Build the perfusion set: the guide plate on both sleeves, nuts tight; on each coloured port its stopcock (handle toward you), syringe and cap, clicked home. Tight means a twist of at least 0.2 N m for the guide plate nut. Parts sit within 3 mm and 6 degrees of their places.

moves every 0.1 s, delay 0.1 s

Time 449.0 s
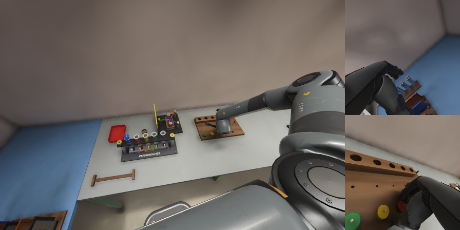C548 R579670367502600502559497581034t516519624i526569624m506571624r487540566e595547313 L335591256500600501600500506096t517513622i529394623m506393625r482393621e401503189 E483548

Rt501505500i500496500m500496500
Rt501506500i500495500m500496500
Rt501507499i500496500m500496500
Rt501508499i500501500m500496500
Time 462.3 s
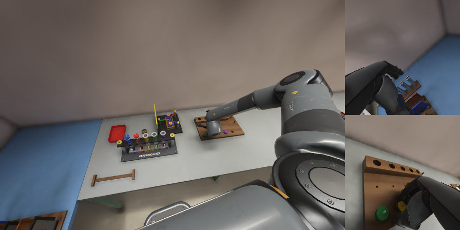C548 R566670365502600503558497581031t516521624i526569624m506568625r487540566e589548317 L335591257500600501600500506096t517513622i529394623m506393625r482393621e401503190 E483548

Rt501507500i500496500m500495500
Ri500496500m500500499
Rt501509499i500496500m500501499
Rt501510499i500496500
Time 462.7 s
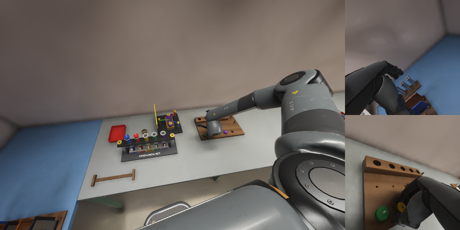C548 R566670365502600503559497581027t516522624i525564625m506566625r487540566e589548317 L335591257500600501600500506096t517513622i529394623m506393625r482393621e401503190 E483548

Ri500501500
Rt501508499i500501500
Rt501508499
Rt501508499
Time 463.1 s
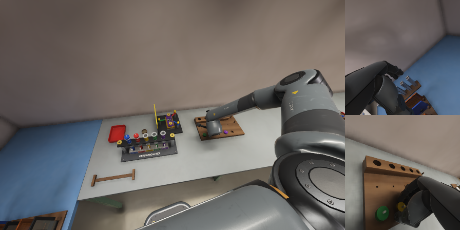C548 R566670365502600503558497581022t516526624i525565625m506567624r487540566e589548317 L335591257500600501600500506096t517513622i529394623m506393625r482393621e401503190 E483548

hold
Rt501503499i500499500
Rt502515496i499493498m500494498r500500499
Rt504527491i499487496m500488496r500500497
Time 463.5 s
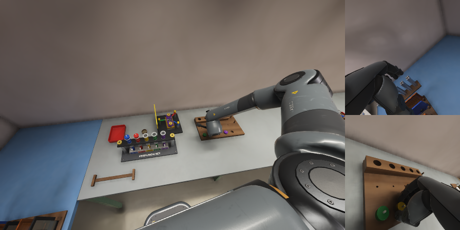C548 R566670365502600503558497581021t516528624i525564625m506567624r487540566e589548317 L335591256500600501600500506096t517513622i529394623m506393625r482393621e401503190 E483548

Rt505535486i499484494m500485494
Rr500500497
R502498501i499484494m500485494r500500497
R501487501r500500497
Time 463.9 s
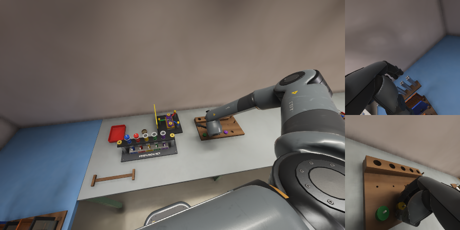C548 R566670365502600503558497581016t515531623i525562624m506565624r487540563e589548317 L335591256500600501600500506096t517513622i529394623m506393625r482393621e401503189 E483548

R497471500500499500500r500500497
R493458498500497500500t505526490i499488496m500488495r500500497
R485451496500495500500t504525491
R476448493500492500500t505528489i499487495m500487494r500501498e512469484
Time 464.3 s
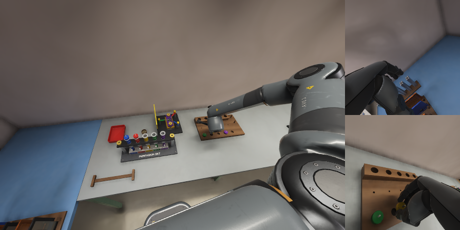C548 R564656364502600503556496583016t515531623i525562624m506565624r487540559e595538311 L334591256500600500600500506096t517513622i529394623m506393625r482393621e401503189 E483548

R467451491499488500500t505531487i499485494m500485493
R458456490499485500500t505532486i499484494r500501499
R451466488499483501500r500501499
R446477486500481501500t506532486r500501499
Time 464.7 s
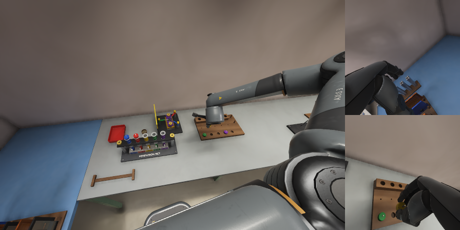C548 R549636360502600504539496592016t515531623i525562624m506565624r487541557e597528307 L334591256500600500600500506096t517513622i529394623m506393625r482393621e401503189 E483548

R441484485500479500500e480492514
R440487485499478500500e477492516
R441486485499478501500e477492514
R442482484500479501500e476491513
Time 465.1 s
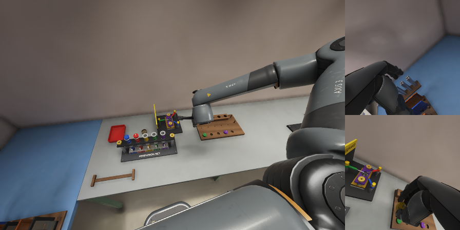C548 R524628353501600504509496600016t515531623i525562624m506565624r486542556e588525313 L335590256500600500600500506096t517513622i529394623m506393625r482393621e401503189 E483548

R443478485500480501500e474491512
R443478485499480501500e472491511
R442482485500479501500e470492511
R441489485500478501500e466495512
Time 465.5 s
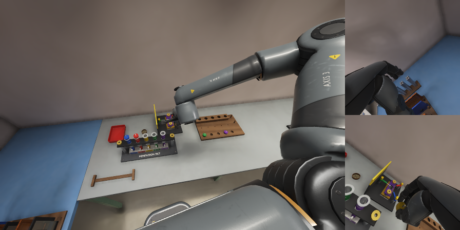C548 R499620347499600504478496598016t515531623i525562624m506565624r486542556e575521318 L334591256500600500600500506096t517513622i529394623m506393625r482393621e401503189 E483548

R441496485500478501500
R441502484499479501500
R446507485499481501500
R454511488500483501500
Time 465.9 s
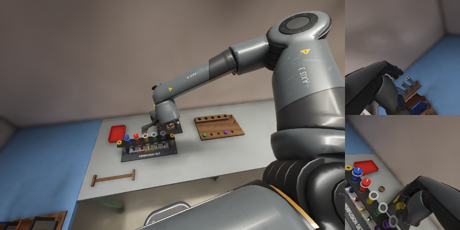C548 R473618339498600503449497586016t515531623i525562624m506565624r486542556e559522323 L335591256500600500600500506096t517513622i529394623m506393625r482393621e401503189 E483548

R468515492500488501500
R484518496500494501500
R496515499
hold
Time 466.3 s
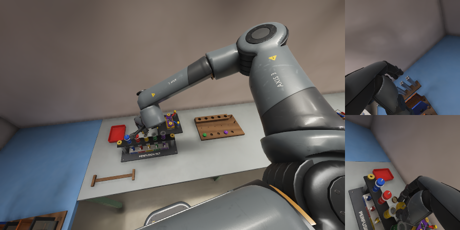C548 R461625336498600503436497577016t515531623i525562624m506565624r486542556e551528326 L335591256500600500600500506096t517513622i529394623m506393625r482393621e401503189 E483548

R501502500
hold
hold
R499505499502500499500
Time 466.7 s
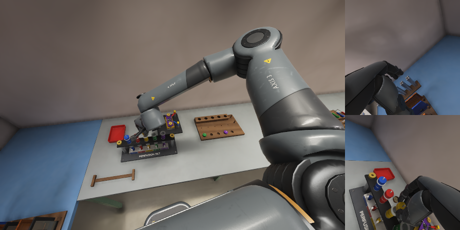C548 R461626336497600503437496577016t515531623i525562624m506565624r486542556e551528326 L334591256500600500600500506096t517513622i529394623m506393625r482393621e401503189 E483548

R498509498504500498500
R499510499504500498500
R500508500
R500505500
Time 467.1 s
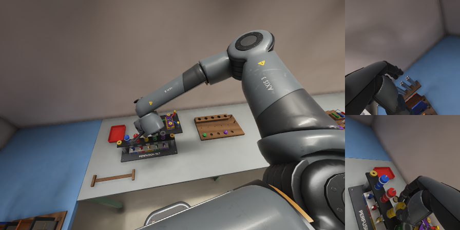C548 R461629335499600507436494577016t515531623i525562624m506565624r486542556e548530326 L335591256500600500600500506096t517513622i529394623m506393625r482393621e401503189 E483548

hold
hold
hold
R500504500
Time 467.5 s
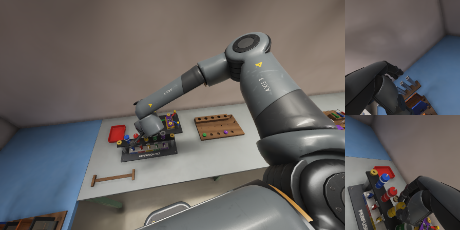C548 R461630336499600507437494577016t515531623i525562624m506565624r486542556e547531326 L334591256500600500600500506096t517513622i529394623m506393625r482393621e401503189 E483548

R501508500
R501511500
R501514501
R502517501
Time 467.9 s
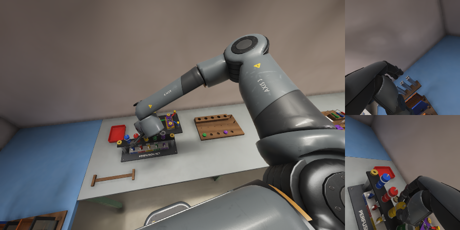C548 R460631336499600508437493577016t515532623i525562624m506566624r486542556e546532328 L334591257500600501600500506096t517513622i529394623m506393625r482393621e401503190 E483548

R502519501
R502519501
R502517501
R502512501
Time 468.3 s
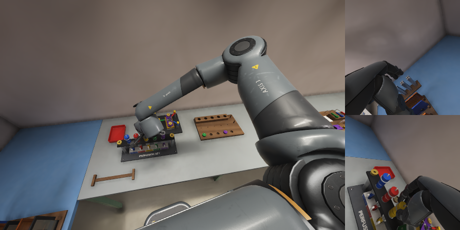C547 R460632337498600508437492577015t515531623i525562624m506566623r486542556e546533328 L334591257499600501600500506096t517513622i529394623m506393625r482393621e400503190 E483548

R502506501
R502501501e500495499
R502496501
R501496500
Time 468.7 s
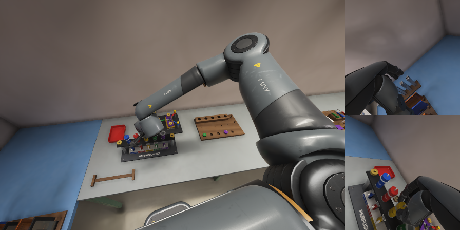C548 R461631335500600507437494577016t515531623i525562624m506566623r486542556e547530326 L335591256500600500600500506096t517513622i529394623m506393625r482393621e401503189 E483548

Rt505529488i499486495m500486495r500501500
Rt505531487
Rt505532486i499485494m500485494
hold
R499499500500502500500
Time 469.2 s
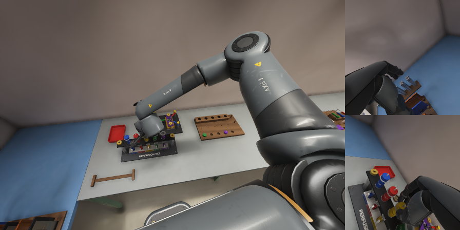C548 R461631335499600507437494577016t515531623i525562624m506566624r486543556e547530326 L335591256500600500600500506096t517513622i529394623m506393625r482393621e401503189 E483548

R500500500500505500500
R500500499500507500500
R500500500500507500500
hold
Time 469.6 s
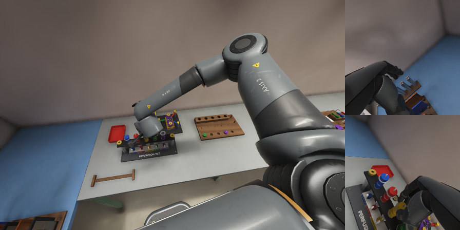C548 R460631335500600507442494582016t514531623i525562624m506566624r486543556e545531326 L335591256500600500600500506096t517513622i529394623m506393625r482393621e401503189 E483548

hold
hold
R501500500500503499500
R500500500500506499500
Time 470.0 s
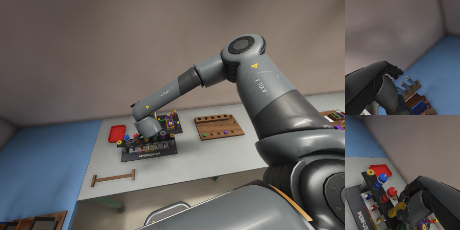C548 R460631336500600507445494583016t514531623i525562624m506566624r486543556e544532326 L335591256500600500600500506096t517513622i529394623m506393625r482393621e401503189 E483548

hold
hold
hold
hold
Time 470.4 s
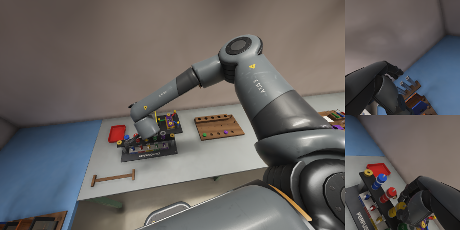C548 R460631336501600507449494586016t514531623i525562624m506566624r486543556e543532326 L335591256500600500600500506096t517513622i529394623m506393625r482393621e401503189 E483548

Rt503517495i499492498m500492497
Rt499500500i500499500m500499500
Rt500499500i500501500m500501500
Rt500499500i500502500m500502500
Rt501499500i500502500m500502500
R501499500t500498500i500503500m500502500
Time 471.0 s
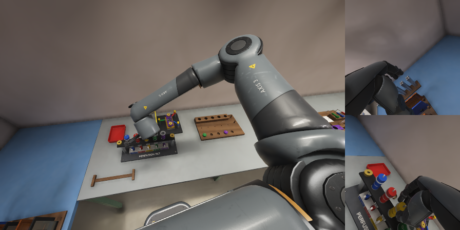C548 R460631336501600507449495586021t514528623i525564624m506568624r486543556e543532326 L335591256500600500600500506096t517513622i529394623m506393625r482393621e401503189 E483548

R505490501500502500500t501490500i501510500m500508500r500498504
R511481503500504500500t502490500i501510500m500509500r500497506
R527481508500507501500t502493500m500505500r500498507
R543485512499511501500m500500501r500499506
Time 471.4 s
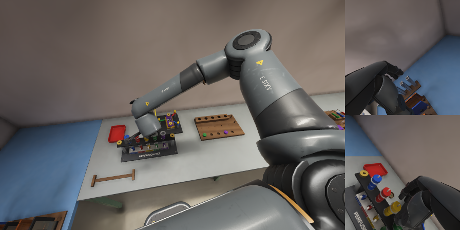C548 R466625337501600507454494588040t516519623i526574624m506577624r487540562e550527326 L335591256500600500600500506096t517513622i529394623m506393625r482393621e401503189 E483548

R556490515499515500500m500498500
R561494517499517500500m500499500r500500502
R562502518500518500500r500500501
R561510517500517500500
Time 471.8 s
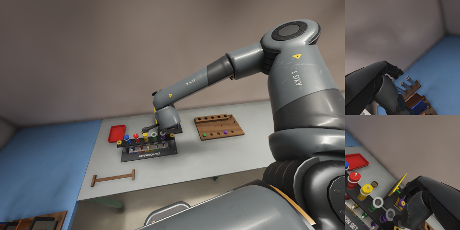C548 R491623345501600506476495597040t516518623i526575624m506575625r487540566e569524321 L334591256500600500600500506096t517513622i529394623m506393625r482393621e401503189 E483548

R559517517499516500500e533504488
R558521516499516500500
R559520517500517500500
R561519517500517500500
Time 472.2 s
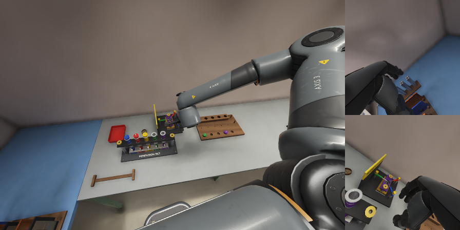C548 R517631352501600504501496600040t516518623i526575624m506575625r487540566e584527316 L335591256500600500600500506096t517513622i529394623m506393625r482393621e401503189 E483548

R560518517500517500500
R559521516500517500500
R554529515500515500500
R547537513500513500500e504515501
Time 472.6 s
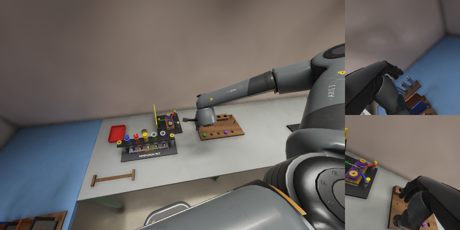C548 R542641360501600503525497597040t516518623i526575624m506575625r487540566e594531310 L334591256500600500600500506096t517513622i529394623m506393625r482393621e401503189 E483548

R535540510501509500500e495518508
R522539506501506500500
R512532503500504500500
R505522501
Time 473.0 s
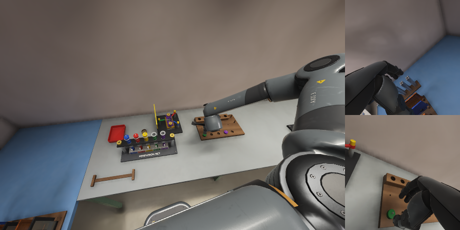C548 R553657363501600503535497593040t516518623i526575624m506575625r487540566e592539314 L335590256500600500600500506096t517513622i529394623m506393625r482393621e401503189 E483548

R501511500
hold
R500500500
hold
R500501500
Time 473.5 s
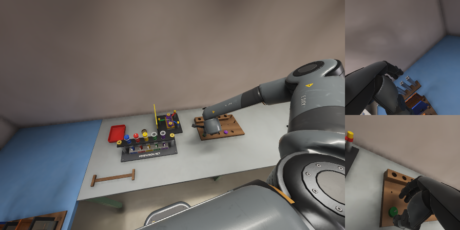C548 R554660363501600503536497593040t516518623i526575624m506575625r487540566e591541315 L335590256500600500600500506096t517513622i529394623m506393625r482393621e401503189 E483548

R499504499
R499508498
R500507499
hold
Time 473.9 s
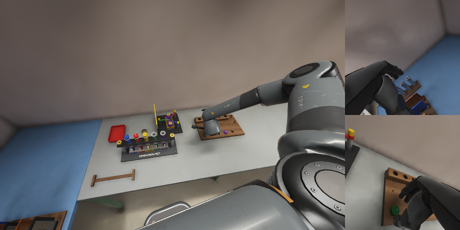C548 R554662362501600503536497593040t516518623i526575624m506575625r487540566e590543316 L335590256500600500600500506096t517513622i529394623m506393625r482393621e401503189 E483548

R500501500
R500503500
R500508500
R500513500
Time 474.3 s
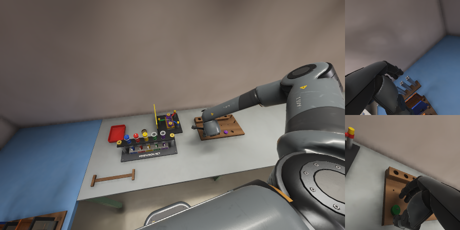C548 R553664363501600503536497593040t516518623i526575624m506575625r487540566e589544316 L335590256500600500600500506096t517513622i529394623m506393625r482393621e401503189 E483548

R500516499
R500514500
R501509499
hold
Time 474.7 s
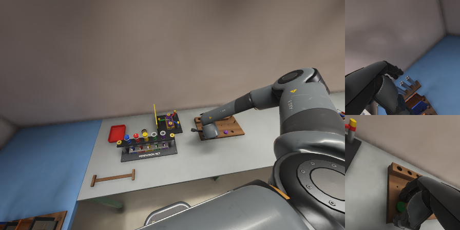C548 R553670362501600503536497593040t516518623i526575624m506575625r487540566e587548317 L335590256500600500600500506096t517513622i529394623m506393625r482393621e401503189 E483548

Rt501501500
R500501500
hold
R500502500
R500503500
hold
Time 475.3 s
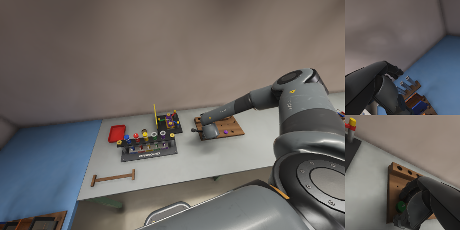C548 R553670363501600503536497593040t516518623i526575624m506575625r487540566e587548318 L335590256500600500600500506096t517513622i529394623m506393625r482393621e401503189 E483548

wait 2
Rt501505500i500496500m500495500
R501503500501500499500
Ri500496500m500495500
Ri500497500m500495500
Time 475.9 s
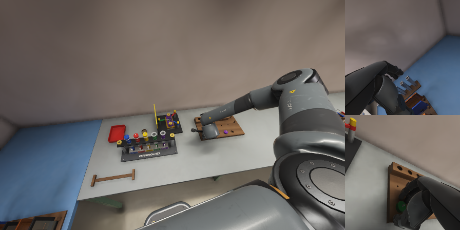C548 R553670363501600503536497593035t516519623i526571624m506571625r487540566e587548318 L335591256500600501600500506096t517513622i529394623m506393625r482393621e401503189 E483548

Rt500505500i500497500m500495500
Ri500497500m500495500
Rt500506500i500497501m500499500
R501504501i500497501
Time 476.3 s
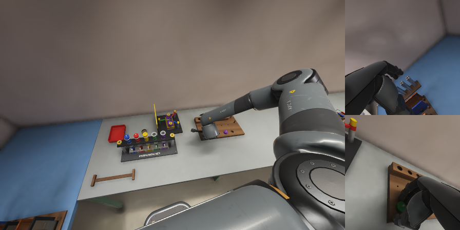C548 R553670363501600503536497593031t516520624i525568624m506566625r487540566e587548318 L335591256500600501600500506096t517513622i529394623m506393625r482393621e401503189 E483548

Rt501507500i500496500
Rt501508500i499493500
Rt501509500i500498500
Rt501510499
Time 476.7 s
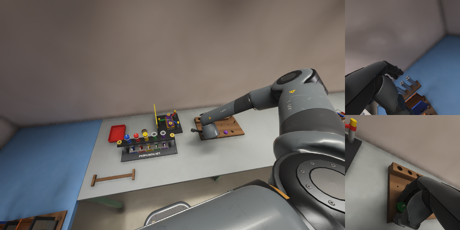C548 R553670363501600503536497593029t516520624i525565625m506567625r487540566e587548318 L335591257500600501600500506096t517513622i529394623m506393625r482393621e401503190 E483548

Rt501510499
Rt501510499i500499499
hold
Rt501508499
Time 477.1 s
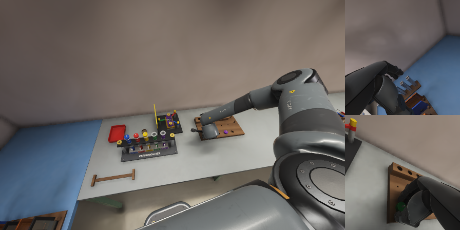C548 R553670363501600503536497593022t516527624i525565625m506567625r487540566e587548318 L335591256500600501600500506096t517513622i529394623m506393625r482393621e401503189 E483548

Rt501508499
Rt501508498i500497499m500497499
Rt502519493i499490497m500490496r500500498
Rt504530488i499484495m500485494r500500497
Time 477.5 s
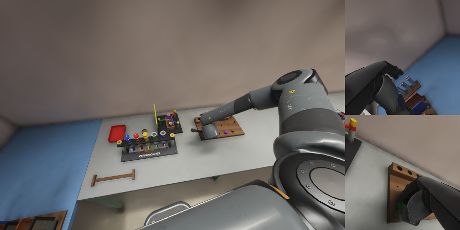C548 R553670363501600503536497593019t516530624i525565625m506567625r487540566e587548318 L335591256500600501600500506096t517513622i529394623m506393625r482393621e401503189 E483548

R501497501t505533486i499483494m500484493r500500497
R500485501r500500497
R497470500500499500500r500500497
R492456498500498500500r500500497
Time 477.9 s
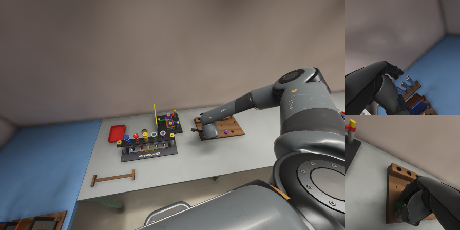C548 R553667362501600503536496593016t516532623i525563624m506565624r487540563e588546317 L335590256500600500600500506096t517513622i529394623m506393625r482393621e401503189 E483548

R484449495500495500500r500500497e512467487
R474446492500492500500
R464450490499490500500t504531486r500501498
R455457488499488500500
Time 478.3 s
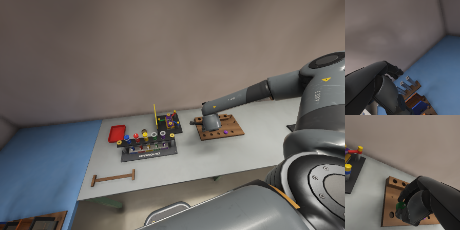C548 R545644360501600504527496596016t516532623i525563624m506565624r487540559e594531310 L334591256500600500600500506096t517513622i529394623m506393625r482393621e401503189 E483548

R448467486499486500500
R443478484500484501500t505531487m500484493r500501499e478490512
R442480483500483501500
R444473484499484500500
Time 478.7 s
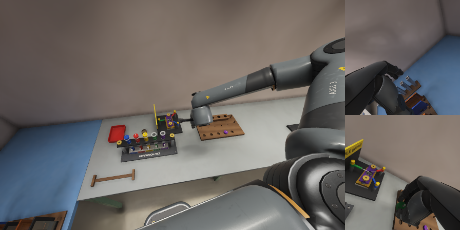C548 R522630353500600504505496600016t516532623i525563624m506566624r487542558e586525314 L334590256500600500600500506096t517513622i529394623m506393625r482393621e401503189 E483548

R446469485499485500500
R446471484500485501500
R444481483500484501500e467491512
R441495483500483501500e458496515
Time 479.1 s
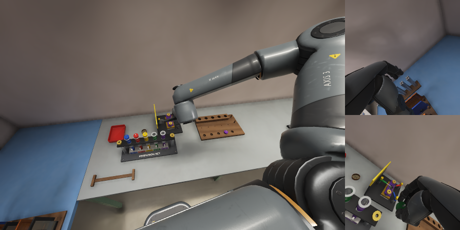C548 R498618346499600504482496598016t516532623i525563624m506566624r487542557e575521318 L334590256500600500600500506096t517513622i529394623m506393625r482393621e401503189 E483548

R443506484500484500500e457505516
R451512487500486500500e462510513
R466515490500490501500
R483517494500495501500
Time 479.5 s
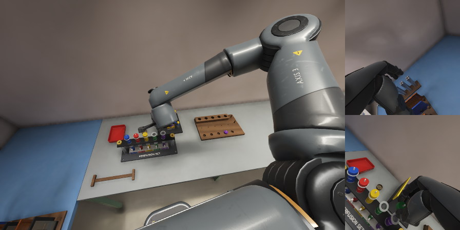C548 R476621339500600504461497592016t516532623i525563624m506566624r487542557e558524324 L335591256500600500600500506096t517513622i529394623m506393625r482393621e402503189 E483548

R495514498
R500508500
hold
hold
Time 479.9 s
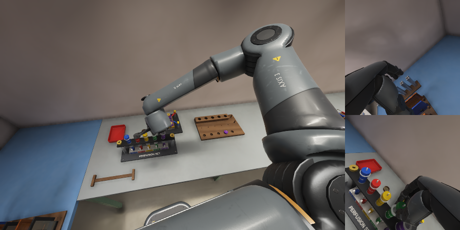C548 R472626338499600504458496591016t516532623i525563624m506566624r487542557e555527325 L334590256500600500600500506096t517513622i529394623m506393625r482393621e401503189 E483548

hold
R500504499499500499500
R500508499498500497500
R500510500
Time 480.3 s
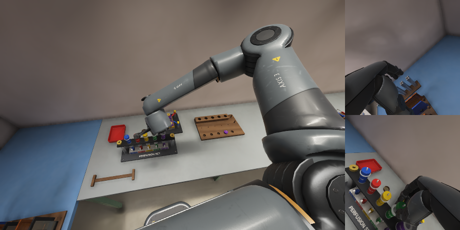C548 R473626338499600503458497591016t516532623i525563624m506566624r487542557e555527325 L335590256500600500600500506096t517513622i529394623m506393625r482393621e401503189 E483548

R500508501
R500505500
hold
hold
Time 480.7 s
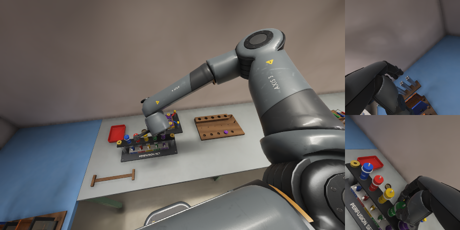C548 R472630338501600502458499591016t516532623i525563624m506566624r487542557e553529326 L335590256500600500600500506096t517513622i529394623m506393625r482393621e401503189 E483548

hold
R500503500
R500507500
R501509500
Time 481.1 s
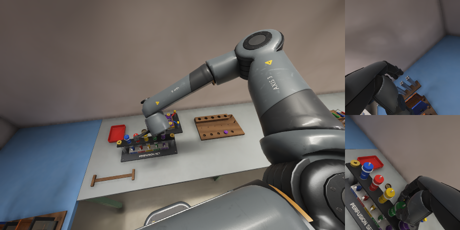C548 R472630338501600502458498591016t516532623i525563624m506565624r487542557e553529326 L335590256500600500600500506096t517513622i529394623m506393625r482393621e401503189 E483548

R502513500
R502516500
R502518500
R503518501
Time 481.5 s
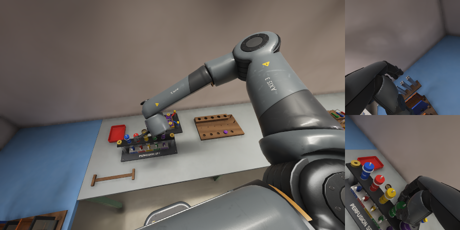C547 R471631339500600503458497591015t516532623i525563624m506565623r487542557e552531328 L334590257500600501600500506096t517513622i529394623m506393625r482393621e401503190 E483548

R503517500
R503512500
R503506500
R502500500
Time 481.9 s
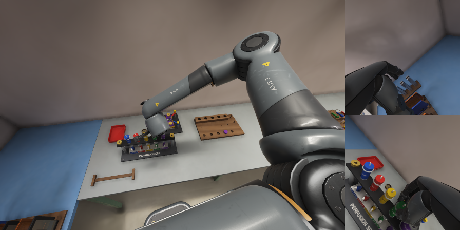C548 R472631338501600503458498591016t516532623i525563624m506565623r487542557e552530327 L335591257500600501600500506096t517513622i529394623m506393625r482393621e401503190 E483548

R502496500
R501495500
hold
hold
